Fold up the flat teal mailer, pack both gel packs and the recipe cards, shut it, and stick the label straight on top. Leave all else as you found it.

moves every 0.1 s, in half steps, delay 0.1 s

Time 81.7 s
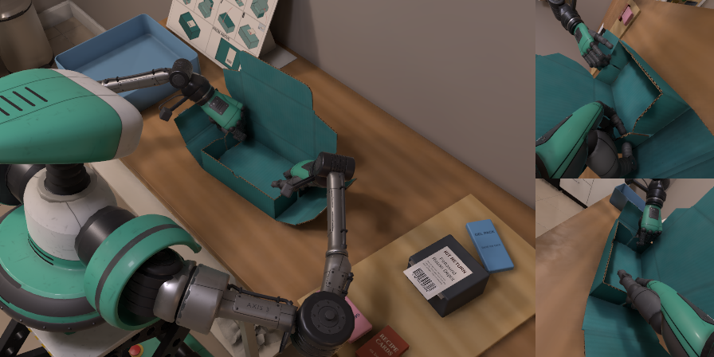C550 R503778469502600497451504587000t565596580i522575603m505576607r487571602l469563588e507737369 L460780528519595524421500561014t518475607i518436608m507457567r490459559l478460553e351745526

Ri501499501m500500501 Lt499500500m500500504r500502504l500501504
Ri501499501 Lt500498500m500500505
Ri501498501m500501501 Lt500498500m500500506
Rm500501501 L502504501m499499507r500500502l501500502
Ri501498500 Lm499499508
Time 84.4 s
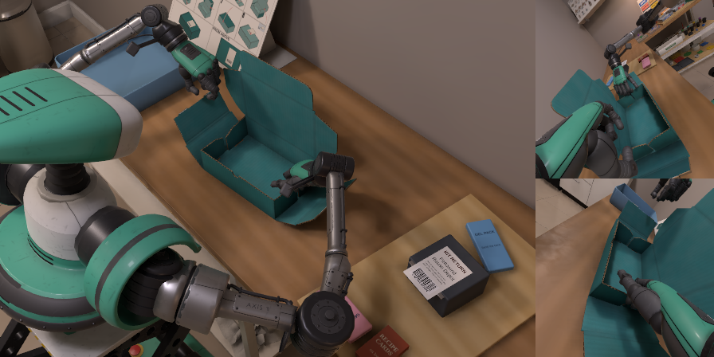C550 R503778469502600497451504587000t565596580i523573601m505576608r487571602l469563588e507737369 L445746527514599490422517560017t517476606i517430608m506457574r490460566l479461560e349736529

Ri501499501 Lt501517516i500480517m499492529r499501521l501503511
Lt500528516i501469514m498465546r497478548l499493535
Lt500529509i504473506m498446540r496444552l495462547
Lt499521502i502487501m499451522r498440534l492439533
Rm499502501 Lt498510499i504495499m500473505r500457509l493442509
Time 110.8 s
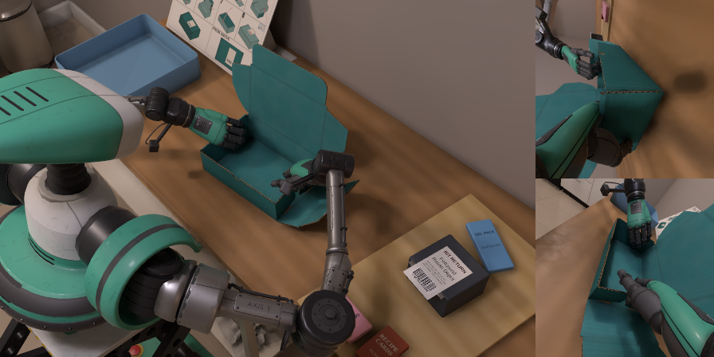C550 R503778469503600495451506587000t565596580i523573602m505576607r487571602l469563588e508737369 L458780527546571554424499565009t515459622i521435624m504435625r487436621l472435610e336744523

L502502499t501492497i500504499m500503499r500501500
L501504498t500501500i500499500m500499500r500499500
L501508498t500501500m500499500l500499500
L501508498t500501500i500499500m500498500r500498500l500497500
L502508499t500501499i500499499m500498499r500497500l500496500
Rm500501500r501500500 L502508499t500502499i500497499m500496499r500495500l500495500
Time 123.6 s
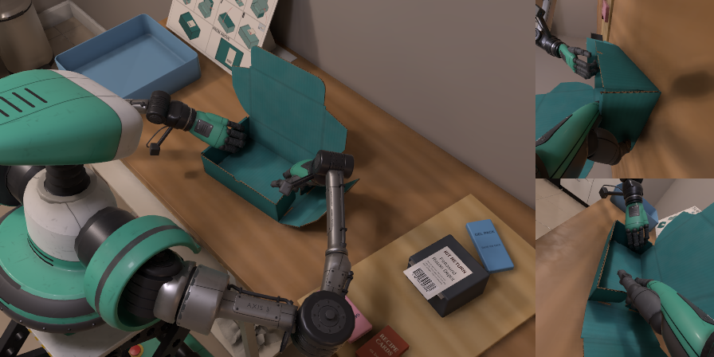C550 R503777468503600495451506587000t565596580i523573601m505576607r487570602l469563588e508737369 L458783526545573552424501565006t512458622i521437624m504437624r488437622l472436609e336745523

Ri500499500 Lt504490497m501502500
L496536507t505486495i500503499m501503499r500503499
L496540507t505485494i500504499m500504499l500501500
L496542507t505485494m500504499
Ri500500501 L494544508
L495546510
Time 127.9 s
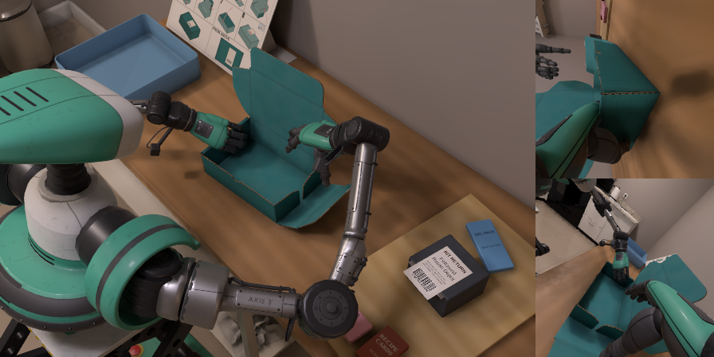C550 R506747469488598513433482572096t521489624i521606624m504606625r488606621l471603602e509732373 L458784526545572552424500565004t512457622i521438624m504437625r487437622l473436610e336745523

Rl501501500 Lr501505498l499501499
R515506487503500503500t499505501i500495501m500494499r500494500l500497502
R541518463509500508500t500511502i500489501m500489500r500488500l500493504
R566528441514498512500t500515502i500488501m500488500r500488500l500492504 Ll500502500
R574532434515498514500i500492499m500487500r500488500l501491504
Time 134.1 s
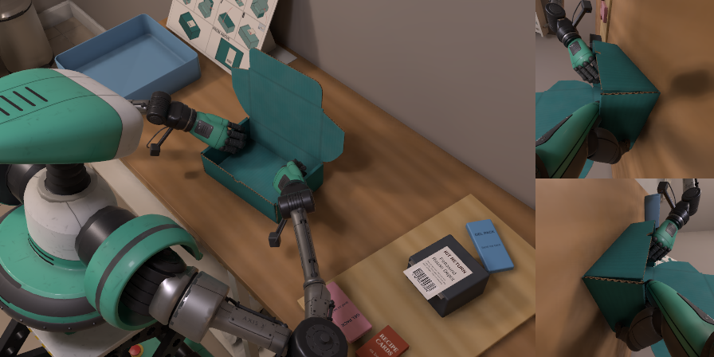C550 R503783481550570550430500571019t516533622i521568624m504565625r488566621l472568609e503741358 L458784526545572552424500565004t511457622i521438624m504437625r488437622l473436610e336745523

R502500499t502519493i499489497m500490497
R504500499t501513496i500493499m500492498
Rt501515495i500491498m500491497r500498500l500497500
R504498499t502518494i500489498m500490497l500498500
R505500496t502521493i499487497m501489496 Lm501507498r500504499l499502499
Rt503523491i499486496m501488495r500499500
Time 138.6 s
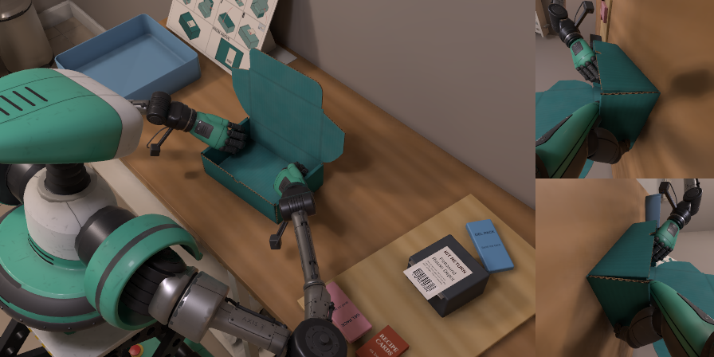C550 R503784480550571550430500571030t515531624i521579625m504574626r488568622l472563609e503741358 L458784526545572552424500565004t511457622i521438624m505437625r487437622l472436609e336745523

R502496499t500504500l500495500
R502496499t500500499r500502500l500502500
R502496501t500511496i500493499m500495498l501513500
R502496501t502522491i500487498m500492498
R502496499t503528488i499483497m500490497
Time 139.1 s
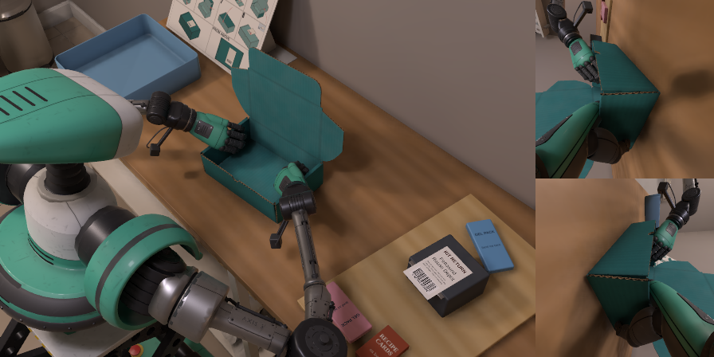C550 R504783480551570550430500571022t515537623i521575625m504572625r487570622l473569610e503740358 L458784526546572552425501566004t512457622i521438624m505437625r487437622l472437609e336745523

Ri499487498
R498496501i499487498m501491498r500497499l500499500 Lm500508497
Rr500496499
Ri500487497r500496499
Rr500498500
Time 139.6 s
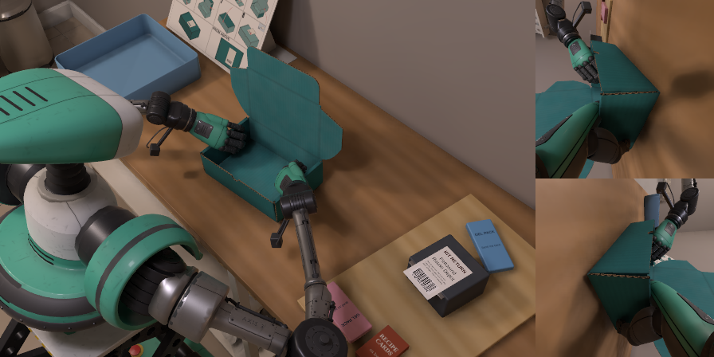C550 R504782480550571550430500571019t515538623i521573625m504571625r487568621l473571609e503740357 L458784526546572552425501566004t512457622i521438624m505437625r487437621l472437609e336745523

hold
Rt503525489r500501500l500499500
hold
hold
Rt503524489r500498499l499500500
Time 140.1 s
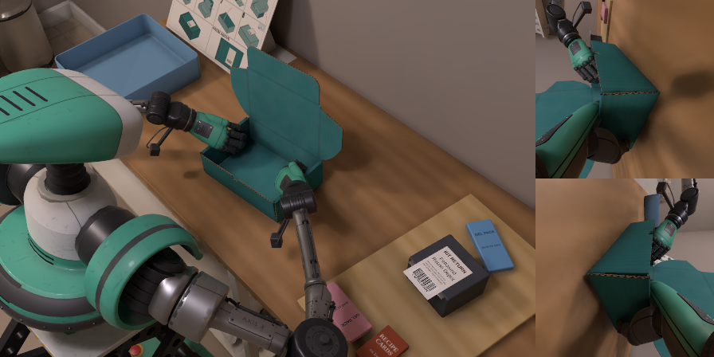C550 R504782480550570550430500571019t515538623i521573625m504571625r487569621l473570609e503740357 L458784526546572552425501566004t512457622i521438624m505437625r487437621l472437609e336745523

hold
hold
hold
hold
hold
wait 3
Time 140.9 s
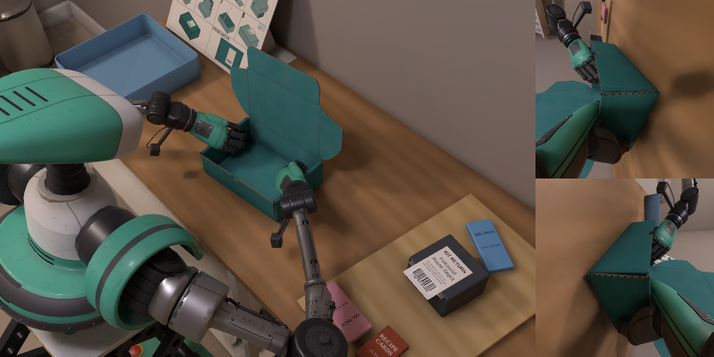C550 R504782480550571550430500571018t516538623i521572625m504570625r487568621l472570609e503740357 L458784526546572552425501566004t512457622i521438624m505437625r487437621l472437609e336745523

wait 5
R498502501t503521491i500490498m500493498r500498500l500501500
R500506500t501510496i500495499m500497499r500499500
R500508500t500499500i500501500m500501500r500501500l500501500
R499506498498500501500r500502500 L499512502
R498504499493500504500t500499500i500502500m500502500r500503500l500502500
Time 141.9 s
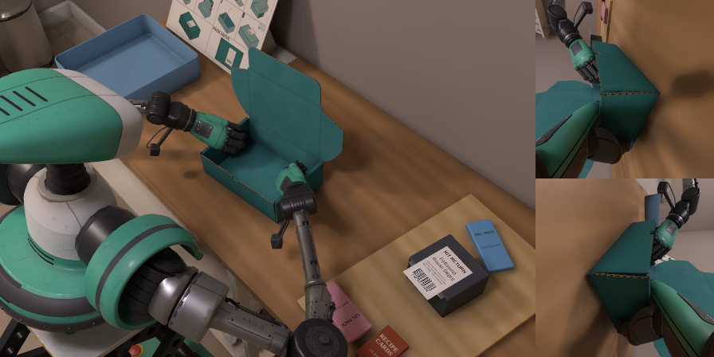C550 R504783480550571550430500571021t516537623i521574625m504571625r487568621l472571609e503740357 L458784526546572552425501566004t511457622i521438624m505437625r487437621l472437609e336745523

R496502501486502510500t500499500i500502500m500502500r500503500l500503500
R494502502483502513500t500497500i500503500m500504500r500504500l500504500e511496522
R492502502481502514500t500485500i500508500m500508500r500506500l500505500
R494504502481502514500t500482500i500508500r500504500
R494502502481502514500i500507500m500503500
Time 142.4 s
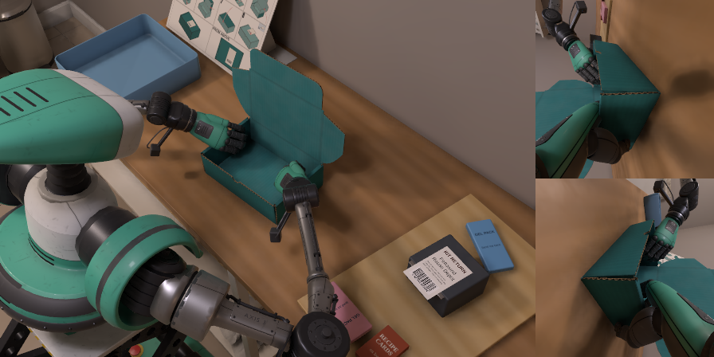C550 R502784480544580540430502572037t515527624i521581625m504578625r487574621l472576609e505740362 L458784525546572552425500566004t511457622i521438624m505437625r487437622l472436609e336746523

R494504502481502514500t500494500i500504500m500499500
R494502502483502513500
R497502503488502508500i500498500m500498500
Ri500495500m500498500
R500502500i500494500m500498500
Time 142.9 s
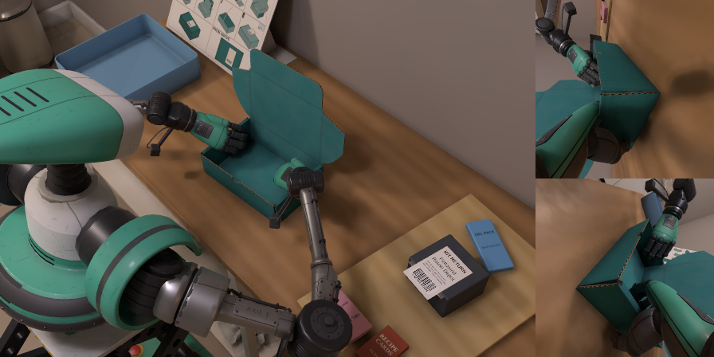C550 R501785480536589528431505573050t515518624i521585625m504579625r487575621l472578609e506741367 L459784526546572552425500566004t511457622i521438624m505437625r487437622l472436609e336746523

R500502500i500494500
hold
Ri500495500
Lt505477489m500509496
hold
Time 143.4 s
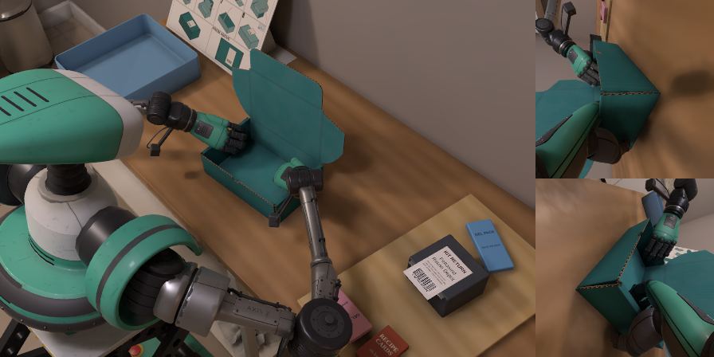C550 R501785480537589528431505573046t515518624i521579625m504577625r487575621l472578609e506741367 L458784526546572552425500566004t511457622i521438624m505437625r487437622l472437609e336746523

Ri500497500
Ri500497501m500498500
Rt500504500i500500501m500495500r500496501l500496500
R502500499
Rm500495500r500495500l500496500
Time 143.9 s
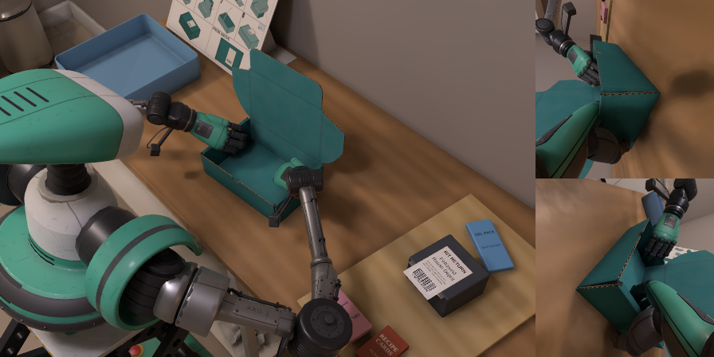C550 R501785480537589528431505573043t515519624i521579626m504575625r487574622l472576609e506741367 L458784526546572552425500566004t511457622i521438624m504437625r487437622l472437609e336746523

Rt500503501m500501500r500494500l500496500
Rt500503501r500494500l500495500
Rt499503500i500500499r500495500
Rt499505500r500500499l500495500
Rt500505500l500495500
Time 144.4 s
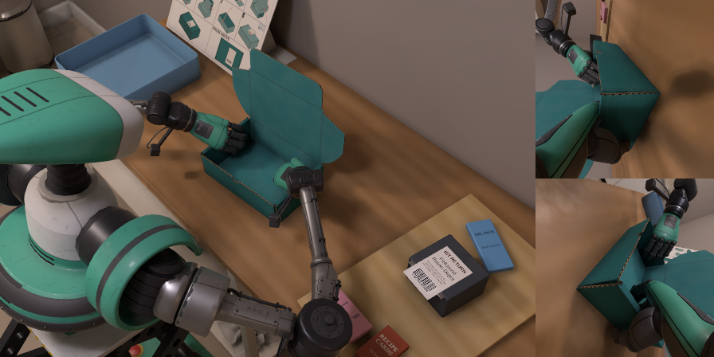C550 R501785479537589528431505573038t515524625i521578626m504576625r487568622l473569609e506741367 L458784526546572552425500566004t511457622i521438624m504437625r487437622l472437609e336746523

Rl500495500
Rt500505500l500494500
Rt500505500r501500500l500494500
Rt500501499r500502500l499500500
Rt501510497i500494500m500496499r500501500l500512500
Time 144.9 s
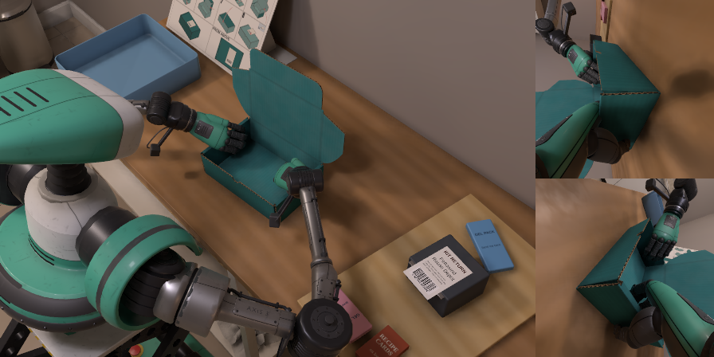C550 R501785479537589528431505573034t515529625i521579625m504576626r488571621l472561610e506741367 L459784525546572552425500566004t511457622i521438624m504437625r487437622l472437609e336746523

Rt502521492i500488499m500493498r500499500
Rt503530488i499484497m500490497r500497499
R498500501501500502500m500493498
Rt504527489i499488497m500494499r500497499l500499500
Rm500494499
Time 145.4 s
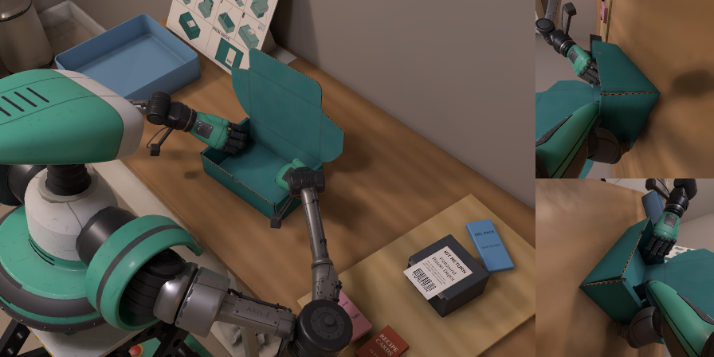C550 R502786479537589528432505573020t514536623i520572624m504570624r487569621l473573610e506741366 L458784526546572552425500566004t511457622i521438624m504437625r487437621l473437609e336745523

R495498504i500489498
Rr500498500
R495498504l500498500
R495500504
R496500501t504524490r500498500
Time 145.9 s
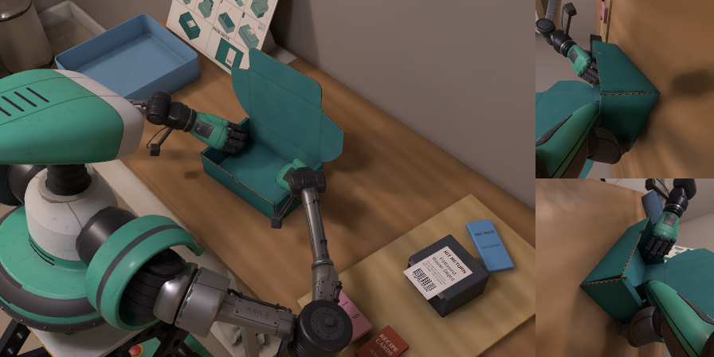C550 R502785479537589528432505573018t515537623i521570624m504569624r487568621l473571610e506740366 L458784526546572552425500566004t511457622i521438624m504437625r487437621l473437609e336745523

R496500501503498503500
R496498501504496505500t504525489i500488497m501493498r501497500l500498500
R496498501504496507500
R496498501504496505500m500493498r501496499
R496500501506496505500r500496499
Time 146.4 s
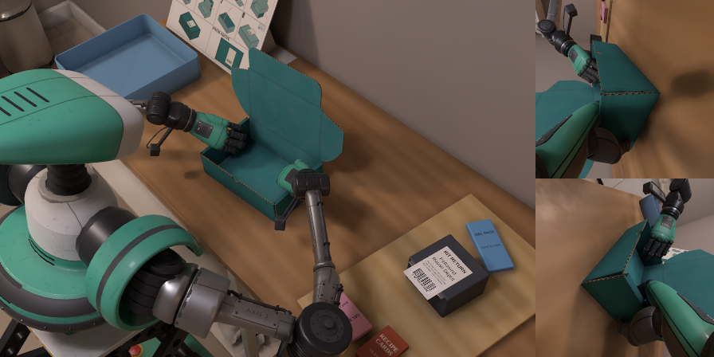C550 R502785478533589531430501571014t515539622i521568624m504568624r488567621l473569610e506740365 L458784526546572552425501566004t511457622i521438624m504437625r487437621l473437609e336745523

R496500501506496507500t504522490r500496499
R496498501506496507500
R496498501506496507500i500492498r500496499
R496498501506496505500t504522490i500491497m501493498l500498499
R496500501504496507500t504522491
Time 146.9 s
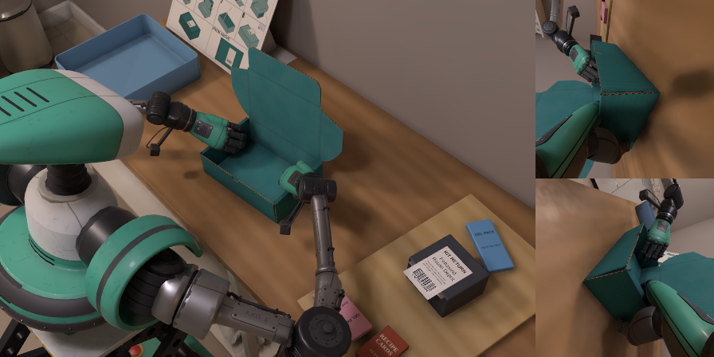C550 R503785478529589536428495569011t515541622i521567624m504567624r487566621l473568609e505740363 L458784526546572552425501566004t511457622i521438624m504437625r487437621l473437609e336745523

R496498501504496507500r500495499
R496498501504496505500t504521491i499492498
R495498504
Rt504520491i499492498m500494498r501494498l500499500
R493498504502500501500
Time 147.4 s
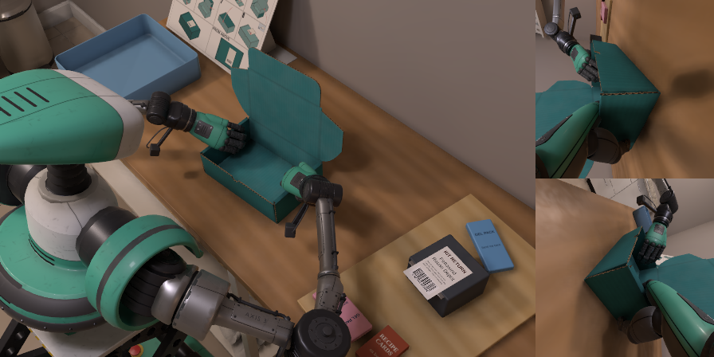C550 R503785478526589538427492568007t515543622i521564623m505564624r487565621l473567609e505740362 L458784526546572552425501566004t511457622i521438624m504438625r487437621l473437609e336745523

hold
Rt504520491
Rt504521491m500495499
R495500504t504519492i500496499m500496499
R495502504506502492500t503516494i500497500
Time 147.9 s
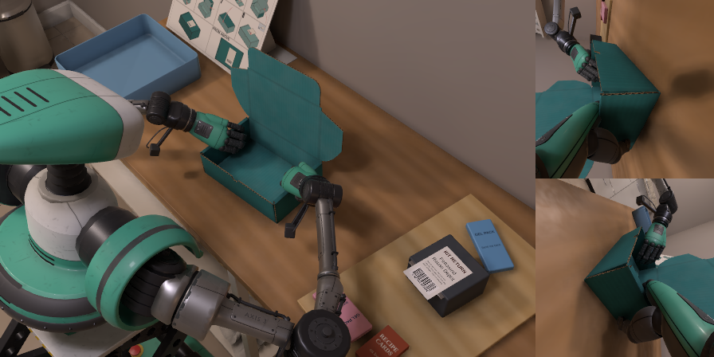C550 R503785478526588539427491568005t515543622i520562623m504563624r488563621l473566609e505740362 L458784526546572552425501566004t511457622i521438624m504438625r487437621l473437609e336745523

R494506502511504482500t503514495i500498500m500497499
R496506501515506475500t503513495i500498500
R498508501517506472500t503512495i500499499
R500506500517506472500t502513495i500497499m500495498
R499510498517506474500t500512495r500496499
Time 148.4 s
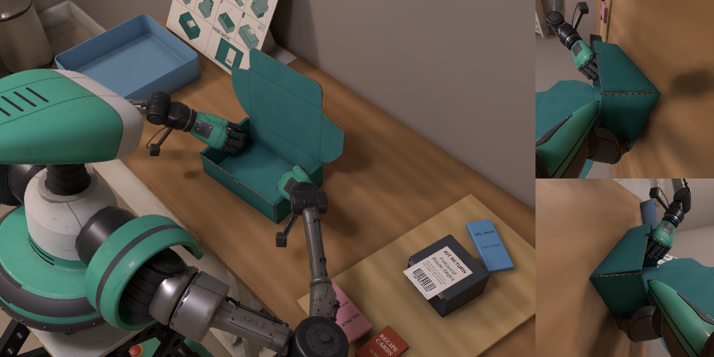C550 R503785478544577546429498570005t518543623i521563624m504563624r488563621l473566609e503740357 L458784526545572552424500565004t511457622i521438624m504438625r487437621l473437609e336745523

R499516498513504481500t499511496i500497500
R501524498507500489500t497511496i500498500
R503530497t499515494i500496499m500497499r500499500
R503532497
R503532497m500497499
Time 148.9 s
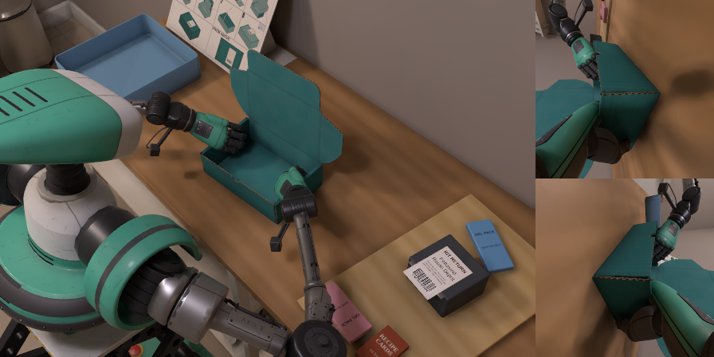C550 R503785478548573547430500572005t518542623i521562624m504563624r488563621l473566609e503740357 L458784526545572552424500565004t511457622i521438624m504438625r487437621l472437609e336746523

hold
hold
R503526497t500509497i500498500m500498500 L501508502t503486494i500505498m500505498r501502499l500501500
R503520497t500501500i500499500m500499500r500499500 L501506502t500499500i500501500m500501500r500501500l500501500
R504514499t500499500i500501500m500501500r500501500l500501500 L501502502t500501500i500499500m500499500r500499500l500499500
R502510499t500499500i500502500m500502500r500502500l500502500 L501500502t500501500i500498500m500498500r500498500l500498500
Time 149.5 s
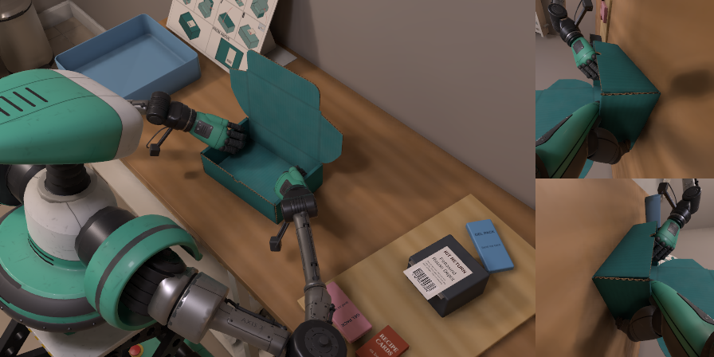C550 R503785478548574547430500572007t517541624i521562624m504563625r488563621l473566609e503740357 L458784526545572552424500565007t511459623i521437624m504437625r488436622l472437609e336746523

R501504498t500498500i500503500m500503500r500503500l500503500 L501496502t500501500i500498500m500498500r500497500l500497500
R501500498t500498500i500503500m500503500r500504500l500504500 L501494502t500502500i500497500m500497500r500497500l500497500
R499496498t499486500i500509501m500508500r500508500l500508500 L498492501t501514500i500491501m500492500r500492500l500492500
R498490499t498480500i500515501m500513500r500511500l500510500 L500488500t502517501i500489501m500491500l500492500
R498472501t498476500i500520501m500517500r500512501l500517501 L501474498t503515501m500494500r500496500
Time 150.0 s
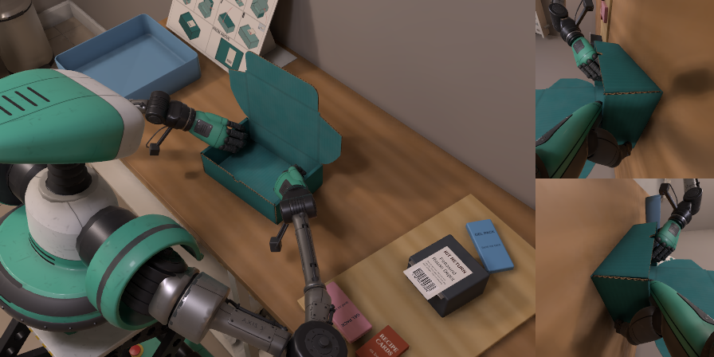C550 R503784478550572549430500571021t517533624i521569625m504569625r488570621l473573609e503740356 L458782526546571553424500565020t512466623i521431625m504431625r488430622l473430609e336745523

R497450503t499478500i500520500m500519500r500514501l499518499 L503456497i500497500m500499500r500499500
R499430502t499480500i500519500m500518500r500516501l499517497 L501436498i500501500e503474510
R498420499500502500500i500511500m500511500r500514499l500509497 L498426501t501502500i500503500
R498416492497510509500i500504500m500504500r500508499l500503499 L488416503497498503500
R494422485494520521500t500497500i500498500m500499500 L475416505490498509500
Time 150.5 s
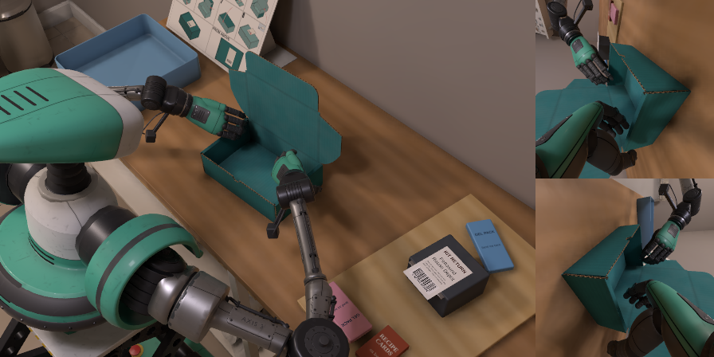C550 R502767478550572548431499573078t515502624i521596626m504594625r488593622l472596607e504735356 L458766525546571553424500565035t515478624i521427625m504428625r488428622l473426609e336739525

R492438479488532531500i500496500 L447428512478494519500
R489460476486538536500 L423448515466492527500
R486474475484540538500 L406462515457490531500
R487482477486540538500e506486507 L405468516455490532500
R489484476486540538500 L405472516456490534500
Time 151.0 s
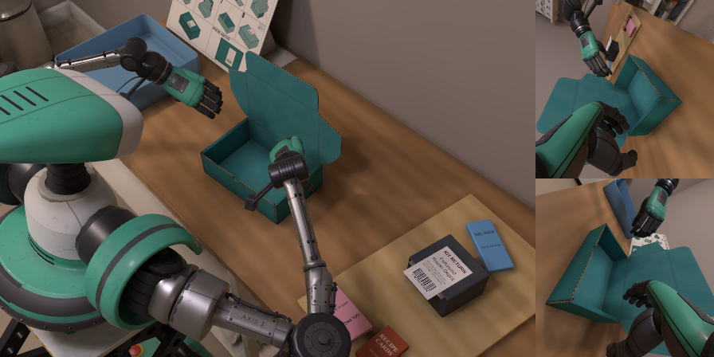C550 R499757471537589525459492591077t515501624i521592626m504593625r488593622l472595607e505732357 L439753528526591533420502560035t515478624i521428625m504428625r488428622l473426609e328729524

R491488476484540538500 L405474516456490534500
R490486474484540538500 L403474516456490534500
R488488474484540538500 L409476517459492531500
R488488474484540538500 L441484511473494521500
R491490476486538536500 L475494505
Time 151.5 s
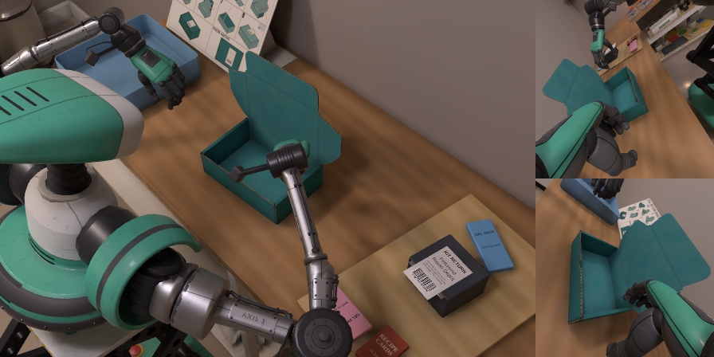C550 R496755465514599506491495599077t515501624i521592626m504593625r488593622l472595607e506730358 L417748530503600503416501554035t515478624i521428625m504428625r488428622l473426609e321724522

R495494485490526524500 L496500501497500505500
hold
hold
hold
hold
hold
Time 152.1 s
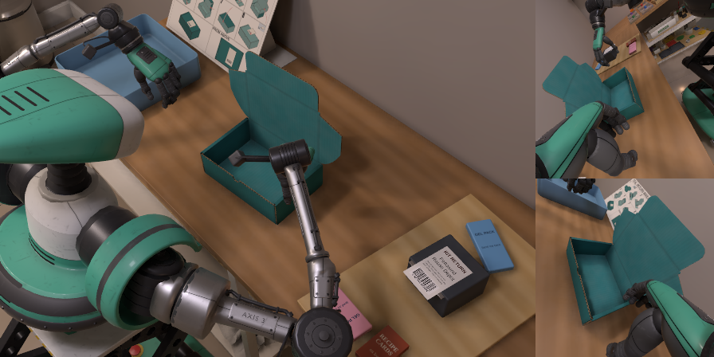C550 R495754462500600499506501600077t515501624i521592626m504593625r488593622l472595607e506729358 L416747530500600500415500553035t515478624i521428625m504428625r488428622l473426609e321723522

hold
L499500498
hold
R499500498
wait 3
B498498499
B492492496
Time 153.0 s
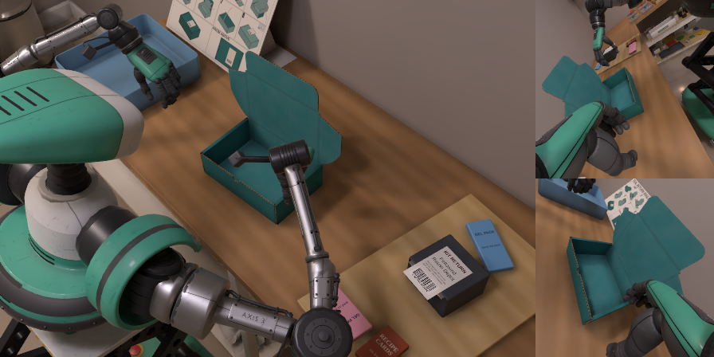C550 R495754462500600499506501600077t515501624i521592626m504593625r488593622l472595607e506729358 L416747530500600500415500553035t515478624i521428625m504428625r488428622l473426609e321723522

B483483492
B474474488
B468467485
B464463483
B463462482
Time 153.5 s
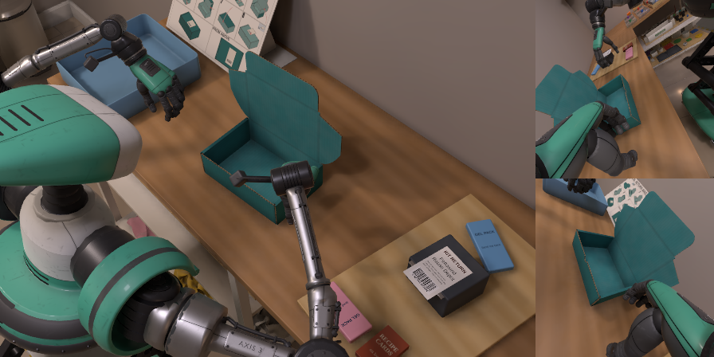C550 R497754442500600499510501600077t515501624i521592626m504593625r488593622l472595607e504729334 L421747513500600500417500556035t515478624i521428625m504428625r488428622l473426609e327723506

B465464483
B469469485
B476476488
B484484492
hold
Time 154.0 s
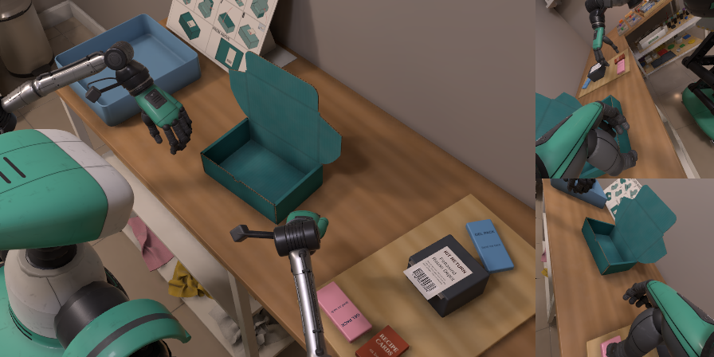C550 R499754414500600500515500599077t515501624i521592626m504593625r488593622l472595607e501729309 L426747488500600501421500561035t515478624i521428625m504428625r488428622l473426609e332723489

hold
R500500506
hold
hold
hold
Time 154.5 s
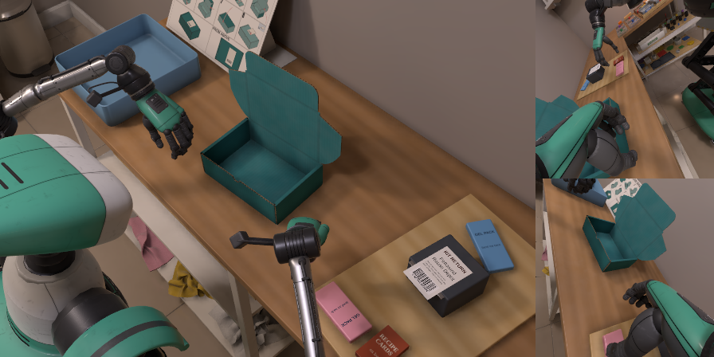C550 R499754413500600499515501599076t515501624i521592626m504593625r488593622l472595607e501729309 L427747488500600500421500561035t515478624i521428625m504428625r488428622l473426609e332723488

hold
hold
R520504490500524500500
R540508480500546500500
R550512473500560500500
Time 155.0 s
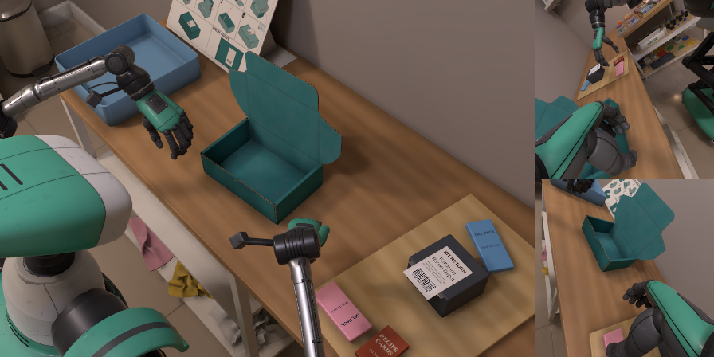C550 R500754413500600499520501598076t515501624i521592626m504593625r488593622l472595607e501729308 L427747488500600500421500561035t515478624i521428625m504428625r488428622l473426609e332723488

R550514473500560500500
R551514474502560499500
R551512474502560499500
R551512474500560500500
R547512476499556498500
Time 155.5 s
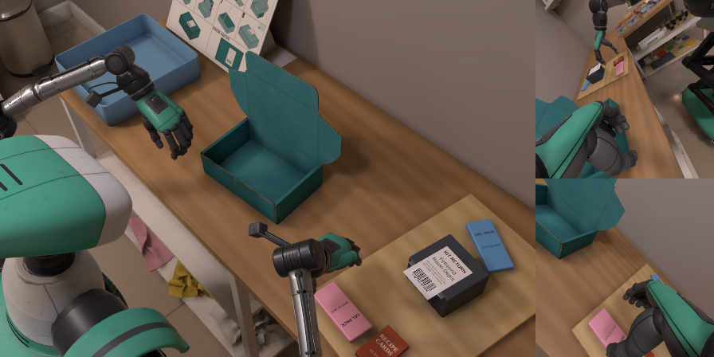C550 R513757406500600500566500575076t515501624i521592626m504593625r488593622l472595607e499728304 L427747488500600500421500561035t515478624i521428625m504428625r488428622l473426609e332723488

R531508485499536498500
hold
R501500498498502501500
hold
hold
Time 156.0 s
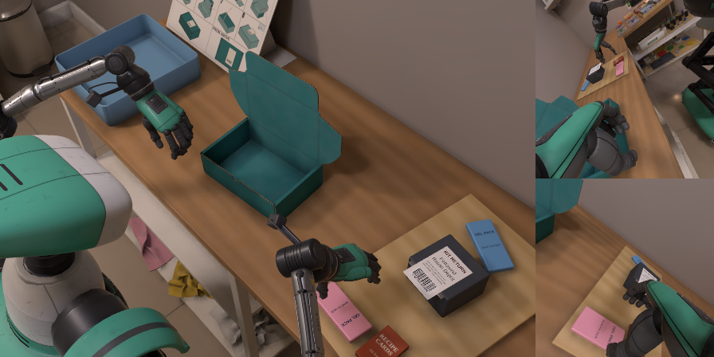C550 R519759403500600500583500555076t515501624i521592626m504593625r488593622l472595607e499729305 L427747488500600500421500561035t515478624i521428625m504428625r488428622l473426609e332723488

R497536503
R493572504
R492590502500502500500
R496582501
R498568501
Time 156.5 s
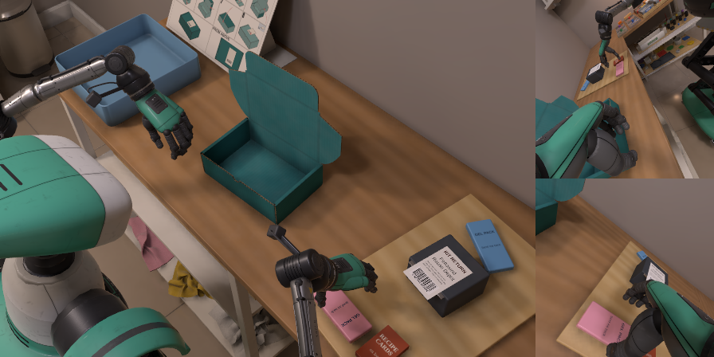C550 R518770403500600500584500555076t515501624i521592626m504593625r488593622l472595607e498732304 L427747488500600500421500561035t515478624i521428625m504428625r488428622l473426609e332723488

R498556501e497506497
R500544500
R502534499
R499520498
hold
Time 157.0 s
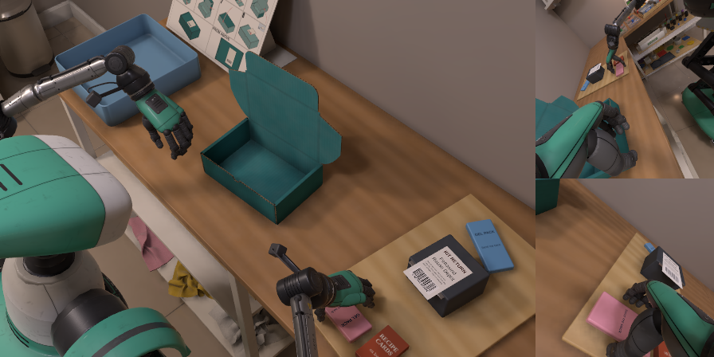C550 R518784403500600500584500555076t515501624i521592626m504593625r488593622l472595607e497734304 L427747488500600500421500561035t515478624i521428625m504428625r488428622l473426609e332723488

hold
R500502500
R500502500m500499501
Rt500505500i500496500m500494501r500495500l500496502
hold
Rt500505500i500496500m500495500r500495500
